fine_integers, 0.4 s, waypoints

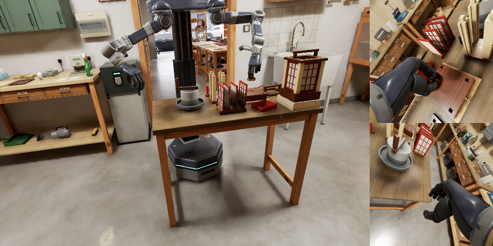R 407 -507 1004, 0 0 -100, 64 77 0, 43, tips 15 18 124, 21 76 125, 4 77 125, -12 77 122, -27 79 109. L 468 234 958, 0 0 -100, -70 71 0, 15, tips 15 -31 124, 24 -60 125, 6 -62 125, -10 -42 56, -22 -42 51. Base. Camera 1555 -679 1303, -84 32 -43, 39 92 -8
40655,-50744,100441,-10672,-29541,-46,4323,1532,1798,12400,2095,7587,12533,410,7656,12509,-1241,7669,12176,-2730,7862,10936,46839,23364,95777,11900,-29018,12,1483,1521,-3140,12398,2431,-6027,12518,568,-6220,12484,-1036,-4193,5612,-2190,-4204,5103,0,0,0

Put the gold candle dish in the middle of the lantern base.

40630,-50776,100370,-10671,-29532,-59,4309,1542,1768,12403,2092,7568,12549,408,7650,12513,-1243,7651,12173,-2724,7847,10936,46915,23461,89383,12014,-29047,3,16,1679,-4371,12017,2232,-5228,12218,599,-5738,12282,-1048,-4251,5560,-2122,-4126,5154,2,4,-2
